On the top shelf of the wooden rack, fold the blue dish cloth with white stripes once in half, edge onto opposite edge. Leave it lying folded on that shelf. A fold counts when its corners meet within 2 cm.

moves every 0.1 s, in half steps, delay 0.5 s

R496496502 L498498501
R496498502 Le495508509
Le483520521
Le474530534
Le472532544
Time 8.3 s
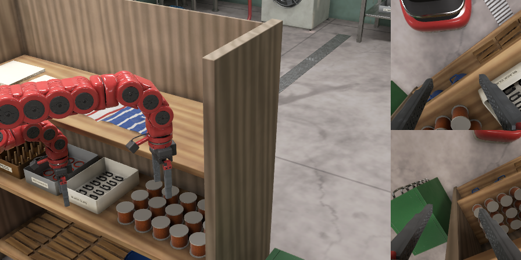C529 R471715556500600500460500592080e426632539 L375780637500600500460500592080e336702607

Le476528547
Le475524551
Le477520555
Le481518558
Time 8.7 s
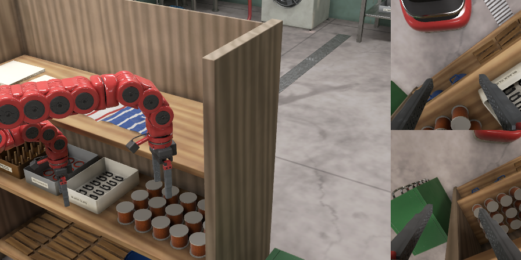C529 R471715556500600500460500592080e426632539 L375780637499600500460500592080e334705610

Le483512559
Le486508560
Le490502560
Le493500561
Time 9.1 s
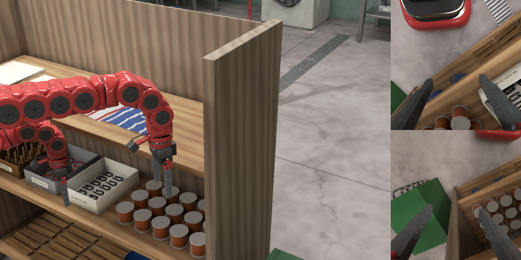C529 R471715556500600500460500592080e426632539 L375780637500600500460500592080e329710619

Le496496562
Le500492562
Le502486561
Le506482559
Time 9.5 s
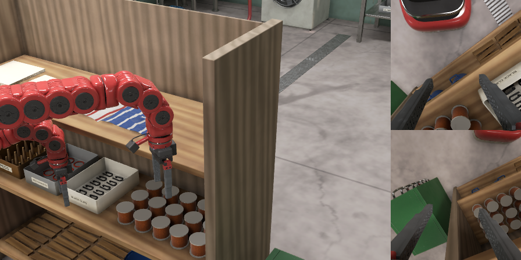C529 R471715556500600500460500592080e426632539 L375780637500600500460500592080e326711629

Le509478557
Le513474556
Le516468552
Le518464549
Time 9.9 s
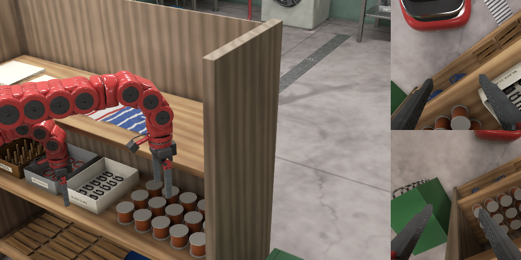C529 R471715556500600500460500592080e426632539 L375780637500600500460500592080e326710640

L498498501e521462545
R497498499500500500470 L500498500499500498470e524460542
R498496505499502498500 L504490494498502496500e518466529
R501492513501504497500 L511478481496506491500e509474515
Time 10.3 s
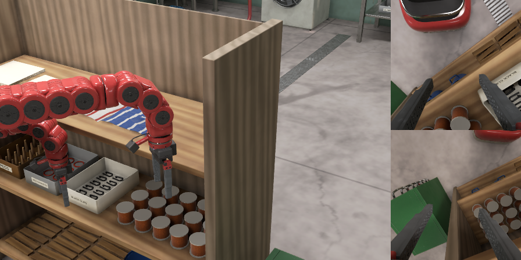C529 R471715556500600500460500592080e426632539 L375781637500600500460500592080e327706650

R504490527502506495500 L521462464493512486500
R508486540504510494500 L529446444490518478500
R509484553505512491500 L539432433489524472500
R513480560507516490500 L544424424487528468500
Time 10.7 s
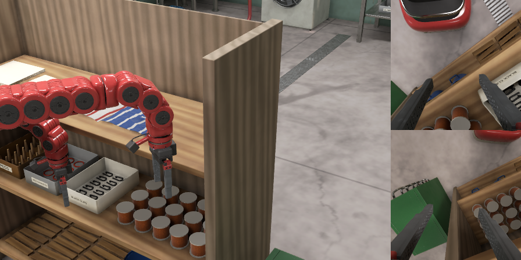C529 R471715556500600500461500592065e426632539 L375780637500600500461500592075e331699657

R514478567508518489500 L547420425486528469500
R513476571508520489500 L549414426486528469500e506470504
R511478566508518489500 L543422440488524475500
R507482557507514490500 L535436457491520480500
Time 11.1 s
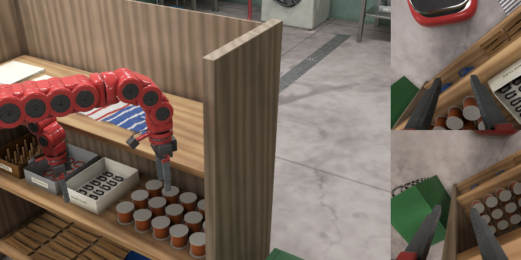C529 R473713562503600502466500594050e426632542 L380772629512599495470509595050e330695657

R504484547506510493500e489534529 L528448471492516484500e505490502
R503486539506510495500e487556535 L526452475493514486500e509486505
R504488536506512495500e487560539 L526452475493514486500
R503484549507518492500e483548554 L536432472492520484500
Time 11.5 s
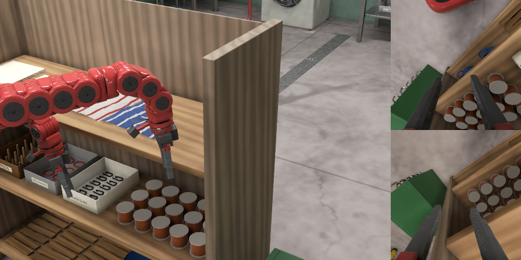C529 R475710574510599505476497597050e425631548 L388758616527595484489519597050e330690657

R505476573511526490500e478542575 L546410470490526478500
R504470593516532488500e474542591 L552390474489530476500
R502470598516534488500e470538600 L551382483489530476500
R497470597519536489500e465536600 L546382494492530477500
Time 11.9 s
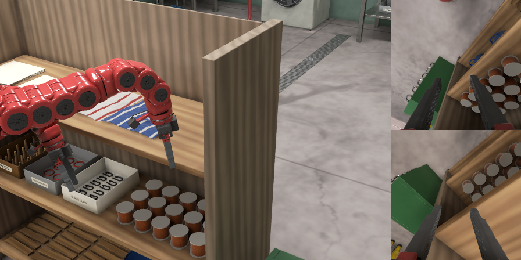C529 R477707582514599509483494598050e422638553 L394749611534591478500524597050e332687658

R496470595519538489500e465532600 L541384503494528478500
R493472589520538491500e466532593 L533394513497526479500
R491474584520538491500e469524581 L525404526500522480500
R489474580520538491500e467514566 L519420540502518481500
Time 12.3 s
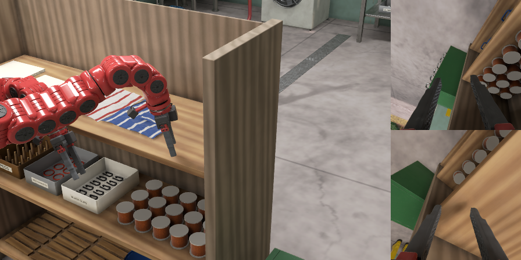C529 R478703596522597514500486599050e418646568 L402731606541585466519528594050e337681661

R487476577521538492500e468508555 L518430547505516482500
R485480571522538494500 L516444559506514484500
R483484568522536496500 L516456568506514484500
R483486563521536497500 L516468576507512486500
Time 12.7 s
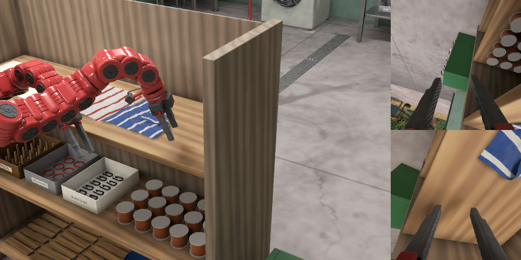C529 R477698612531593519521473594050e412651584 L409713609545579458538527589050e341675666

R483486559521538497500 L516476581507510486500
R481488553522538499500 L515486584509508487500
R479492550522538499500 L514490586509508487500
R477496546522538499500 L512492587510508489500
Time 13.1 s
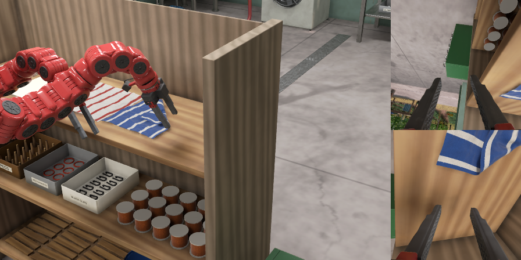C529 R475695626539589523541461582050e405652594 L412702619549575455548520585050e341671673

R476498542522538499500 L511494590508506489500
R476502538520538500500 L510496588508506489500
R476504533519536502500 L509498580509506491500
R479504525514530502500 L506500565508504494500
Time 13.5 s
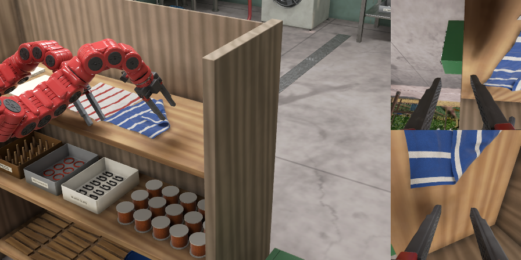C529 R472693636545586524558451565050e399654601 L415699634552573456555511583050e338671679

R483504517512522501500 L505502548506504495500
R491502509 L501500526
hold
hold
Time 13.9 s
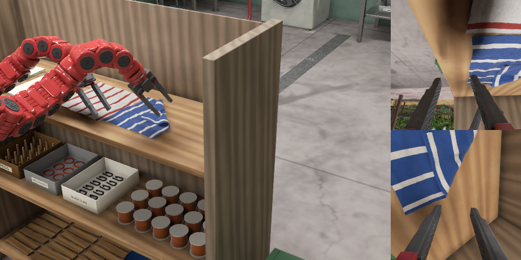C529 R468694643551583524571444543050e392656607 L417698649554572457559504581050e336672684

L499498498
hold
hold
hold
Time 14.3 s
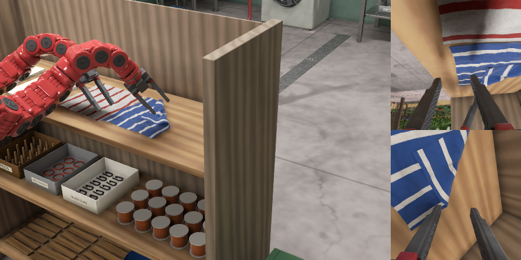C529 R466694646553582523575443533050e389658609 L418699656555572457561501579050e336672686

R496496497 L498496496
R496494495
L498496496
R498496496 L498496496
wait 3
R501506497502492499500 L498508496e497500499
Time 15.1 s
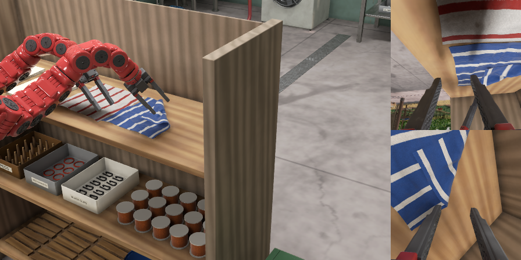C529 R466694646553582523575443533050e389658609 L418699656555572458561500580050e336672686

R502518499503482496500 L500518496
R504530500504472494500 L504530494
R506536499505466491500 L506534493
R506536499506468493500 L506534493
R504532498506474493500e511536473 L506530493e502514490
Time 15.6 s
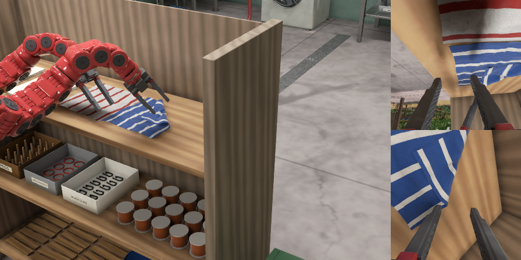C529 R466694646552582524574442534050e389658609 L418699656555572458560500580050e336672686

R504524500505480496500e511530477 L504526494e502516490
R500526500503484496500 L504526494e501516488
R499524503503486496500 L504526494
R498526501501488497500 L502526495
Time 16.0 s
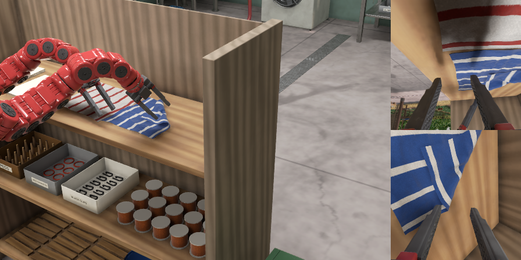C529 R467701646550579535565439546050e389663604 L419705655555572457561501580050e335675684

R497516499502492499500 L500518496
R499506498
hold
hold
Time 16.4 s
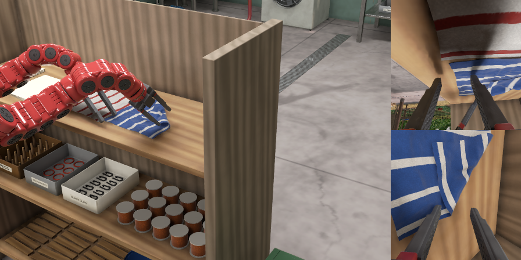C529 R468706646548577542558436551050e390668601 L420710654555572457561500580050e335677682

R501498497 L499502498
R502496499 L499500498
R506494504
R508494507
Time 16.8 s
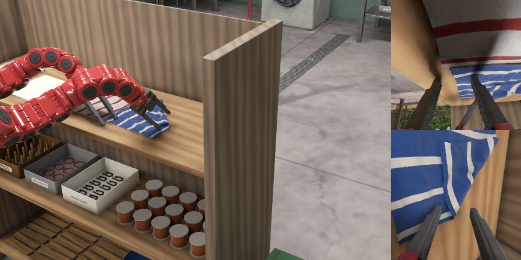C529 R468708647547576544555436553049e391669600 L420712654556571458561499579050e335679681

R505496506 L499500498
hold
hold
R499498498
hold
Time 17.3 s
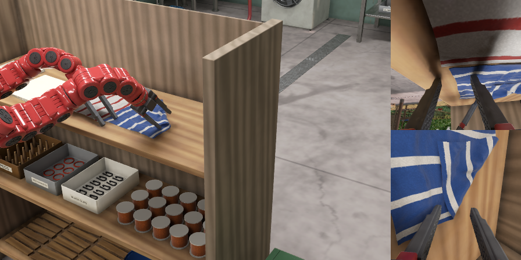C529 R469707647547577544556436553050e392669600 L420712654556572458561500580050e335679681

R500498500
R509498509
R516496519
R523496527
R523494531501504497500
R521498536503510496500
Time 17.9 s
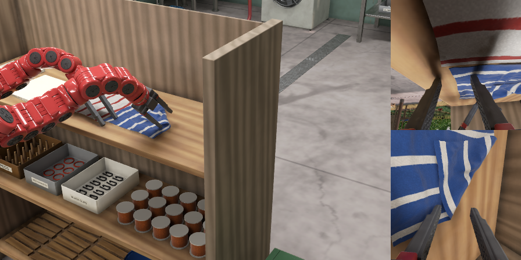C529 R469707648547577544556436553050e393668600 L420712654556572458561500580050e335678681

R520496542505516496500
R522494547506520493500
R526494550507522490500
R532496549509524487500
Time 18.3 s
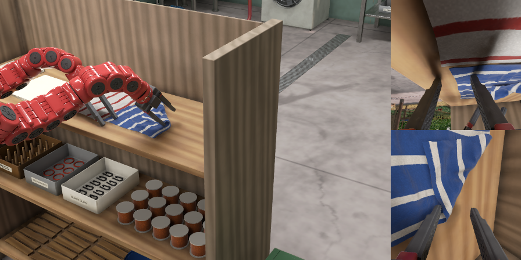C529 R473707653547577544556436552050e398666599 L420712654556572458561500580050e335678681

R543492544510526484500
R551492538511522481500
R558490530513516481500
R564492523512510479500
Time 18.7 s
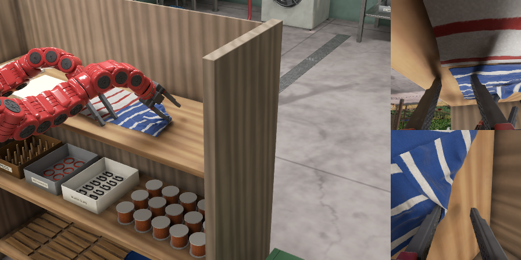C529 R477707661554574540559433544050e400665603 L420712654556572458561500580050e335678681

R565492516512506479500
R560492514510502480500
R551492509510500484500
R534480506
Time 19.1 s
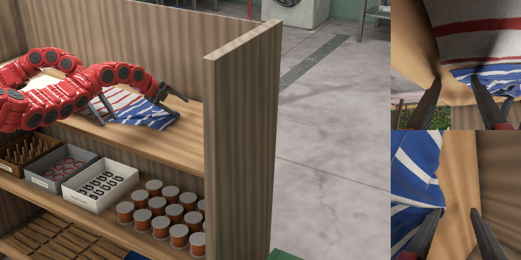C529 R485706668566566536558425532050e404663609 L420712654556572458561500580050e335678681

R519470502504500494500
R503452501
R496444497
R494454496
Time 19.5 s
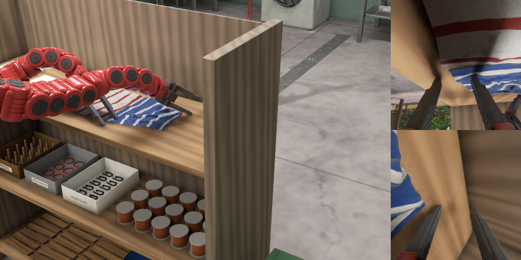C529 R497706671574555538549417526050e409661611 L420712654556572458561500580050e335678681

Re507484497
hold
hold
hold
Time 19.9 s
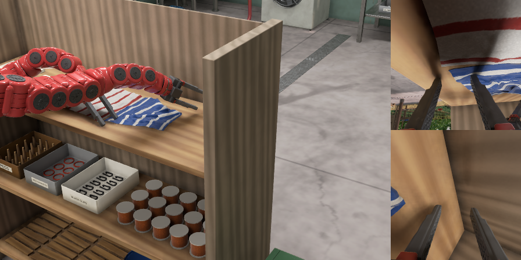C529 R499699672576553539547415524050e410658611 L420712654556572458561500580050e335678681

R498500486498500505500
R495502471497500512500
R491504449493500523500
R486504433490500531500
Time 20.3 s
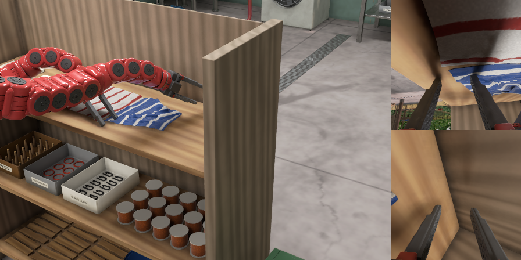C529 R498696672576553539547415524050e410657610 L420712654556572458561500580050e335679681

R478498429490496536500
R466492432490492540500
R455486442492486539500
R448482449492482539500
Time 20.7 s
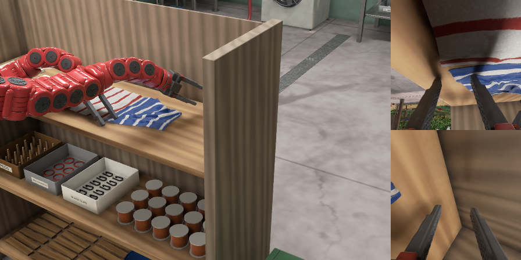C529 R498697668572558537552419526050e412655607 L420712654556572458561500579050e335679681

R438482458494478538500
R432482463495474536500
R426480469497470532500
R424482469499468531500
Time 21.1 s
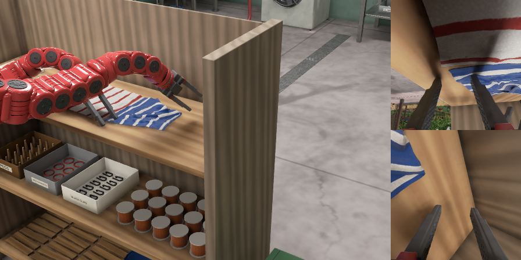C529 R493696656556575536568434532050e417646597 L420712654556572458561500580050e335679681

R425478471500466529500
R423476472501464526500
R424472474502462523500e519474460
R428468474503464521500e521462455
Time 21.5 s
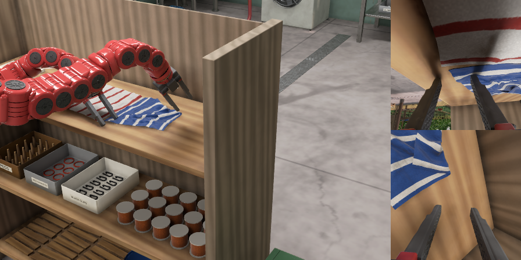C529 R482694650534585540574450544050e421641590 L420712654556572458561500580050e335679681

R441474477501470517500e521456459
R457478483501478513500e518466472
R475486490e513478485
R488494493
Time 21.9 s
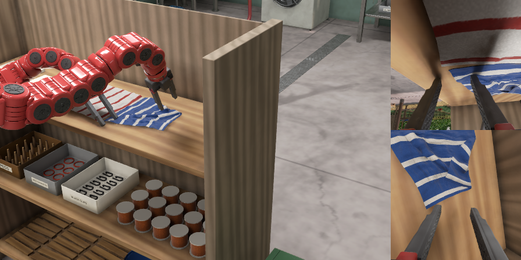C529 R469690645512588546570460559050e423640583 L420712654556572458561500580050e335678681

R494498496499498503500
hold
hold
R498508501494498496500
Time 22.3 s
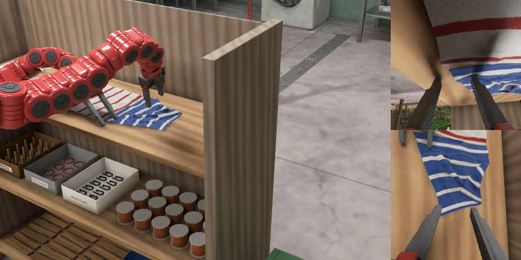C529 R461686642498588547564465569050e425634578 L420712654556572458561500580050e335678681

R498518501486496493500
R498532501475492490500
R499540498469490486500
R499546498463488482500
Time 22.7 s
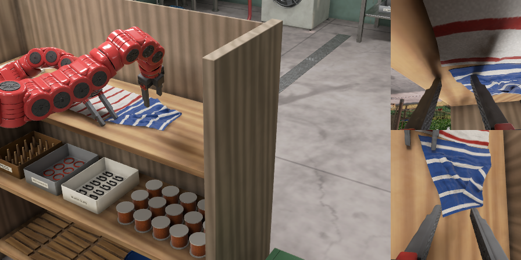C529 R460686642497588547563466569050e425633577 L420712654556572458561500580050e335678681

R498546496460488481500e483468577 Le504502500
R501544497460488481500e480482584 Le504502500
R499544498462488480500e474498585
R500542500463488482500e474506585
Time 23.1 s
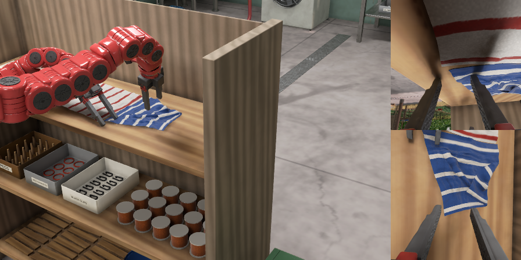C529 R460691642500593535559472576050e425629583 L420712654556572458561500580050e335678681

R499540498466490483500e474508585 Le506506499
R500532500472492487500
R497528499477494489500
R497528499485494492500
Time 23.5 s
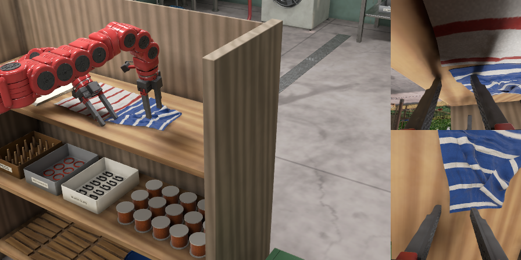C529 R460700642508599513550485585050e422625596 L420712654556572458561500580050e335678681

R496528497489496494500
R498530496
R498528496
R499518498
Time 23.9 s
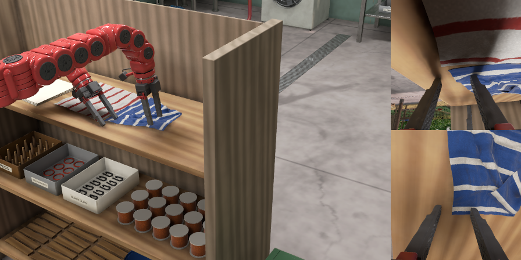C529 R461706642516599496545497589050e417626609 L420712654556572458561500580050e335679681

hold
hold
L499500498
hold
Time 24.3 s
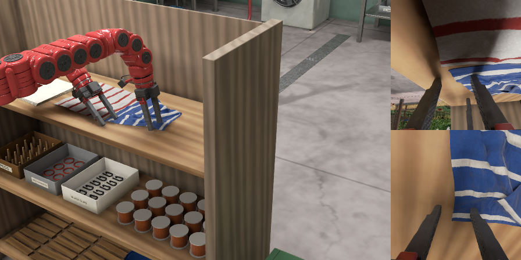C529 R461712642518598491543501590050e416631613 L420712654556572458561500580050e335679681

R498500496500500500460 L499500498501500502460
R498500496500500500460 L499500498500500500460
R498500496500500500460 L499500498500500500460
R498500496500500500460 L498500496500500500470
R498500496500500500471
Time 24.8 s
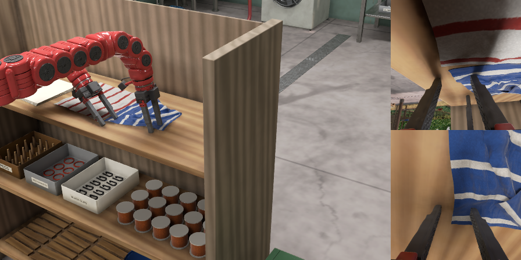C529 R461713642519598491543500590050e415631613 L420712654556572458561500580050e335679681

hold
R498500496
hold
hold
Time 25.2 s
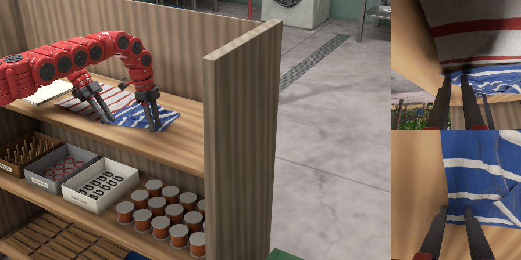C529 R461713642519598491543500590014e416631613 L420712654556571458560499580003e335679681

hold
R501484497502502499500 L503482501
R505466496505504497500 L507464506504500498500
R511444495508508494500e504484471 L515442513505500497500e518460516
R513430494512510492500e503496463 L518430516508500494500e515468513
R515424499515512491500 L525420521511500490500e528450518
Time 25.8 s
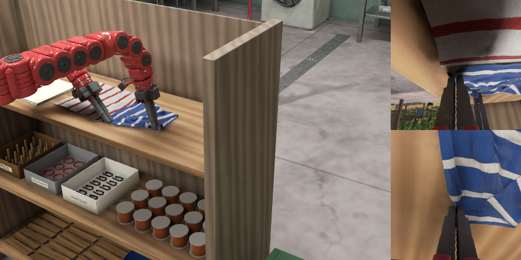C529 R461713642519598491543500590002e415631613 L420712654556572458561499580002e335679681

R521420503519512489500 L531418529515500489500e529448520
R531414510525514486500 L540412539518500487500e536438516
R538408515530516484500e506476460 L549406548521500484500
R542404520533516480500 L554402550523500483500
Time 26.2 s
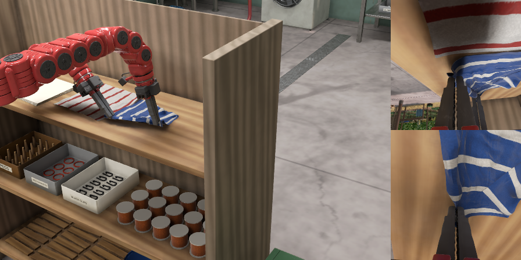C529 R463705642522597494546495589002e416628608 L423704656557572460560497580002e338674683

R545402525533514480500 L555404552525498482500
R547400533534510478500 L554404554525498482500
R548404537534508478500 L553406557524498480500
R551404542533504476500 L554404559524500480500
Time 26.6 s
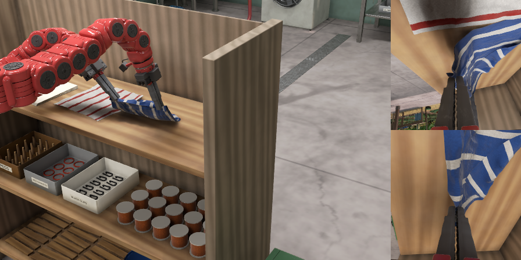C529 R468690644529595505552479583002e416625601 L430689663562571467560484578002e343664686

R549408543531502477500 L555406560526498479500
R548408546531502477500 L555406560526498481500
R545410545531500477500 L550412556525498482500
R538424538526500479500 L540424548519498484500
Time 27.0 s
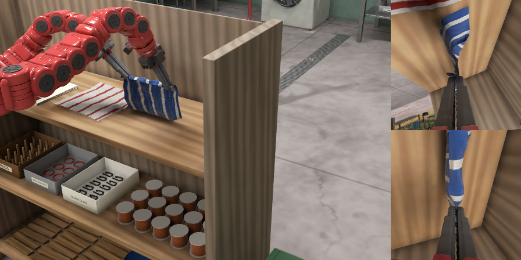C529 R476673650542588521554457573002e416622597 L440672673570568477557467575002e351654687

R528444527519500484500 L530444535515498489500
R516466515 L516466521510498493500
hold
hold
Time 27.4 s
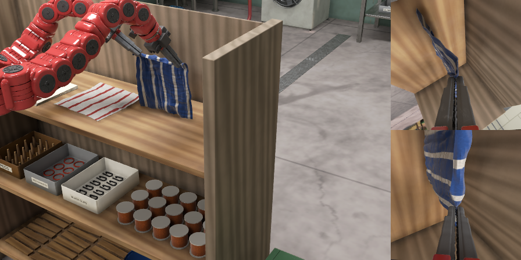C529 R484657658553577536547438562002e417620597 L450656683577562486553450569002e359645687

hold
hold
hold
hold
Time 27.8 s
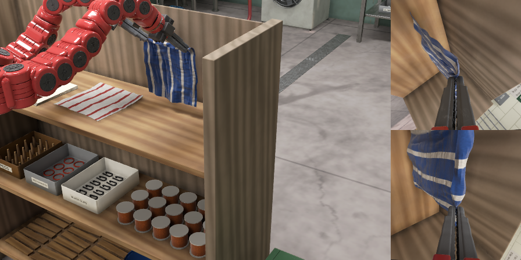C529 R488649662558570542543430557002e417619598 L454649688580559490550443565002e363641686

hold
R498500496
hold
hold
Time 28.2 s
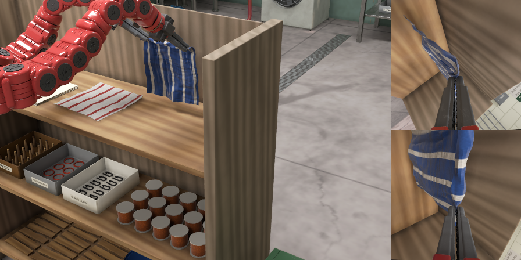C529 R488649662558570543543430557002e417620598 L454649688580559491550443565002e363641686

hold
hold
hold
hold
